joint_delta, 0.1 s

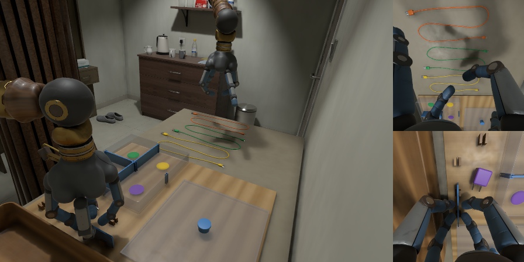R joints 72 44 -96 97 43 -91 -17, 598 -353 56, 0 0 -100, 71 70 0, 28, tips 0 -25 177, 23 0 176, 0 22 177, -23 0 176. L joints 53 86 -115 104 80 -67 -80, 636 286 193, 0 0 -100, 70 71 0, 32, tips 0 26 163, 142 0 161, 0 -26 162, -146 0 157. Torso joints 513. Base. Camera 950 -591 483, -37 81 -45, 89 44 7

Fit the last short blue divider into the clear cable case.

R500492492482490518493501t500501499i498500499m500497499r502500499 L500500500500500500500501t500500499i503500497m500500500r500500501 B500500500
